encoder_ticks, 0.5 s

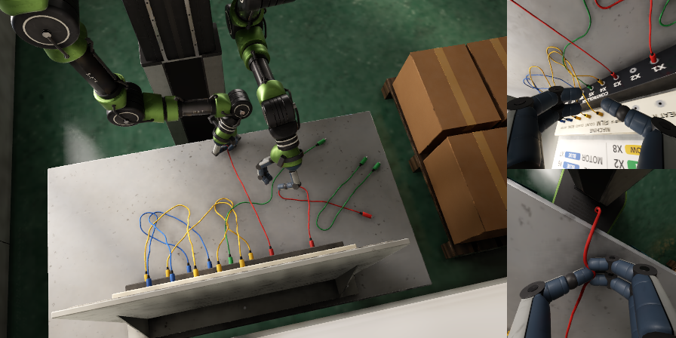R joints -90 1 78 -22 -112 -36, 118 92 850, 0 0 -100, -55 83 0, 0, tips 0 -6 127, 12 4 129, -12 2 129. L joints 5 -37 137 -8 -51 -126, 364 200 1063, 38 -37 -84, 71 71 1, 24, tips 0 21 129, 12 -20 131, -12 -20 130. Torso joints 807. Base. Camera 737 67 2153, -37 7 -93, 19 98 0
1022,2056,2941,1793,769,1639,0,0,-6,127,12,4,129,-12,2,129,2102,1628,3610,1959,1471,618,24,0,21,129,12,-20,131,-12,-20,130,807,0,0,2048

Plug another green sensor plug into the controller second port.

1026,2031,2998,1784,769,1620,0,0,10,115,12,-10,121,-12,-11,120,2101,1628,3610,1958,1471,619,24,0,21,130,12,-20,130,-12,-21,130,807,0,0,2048
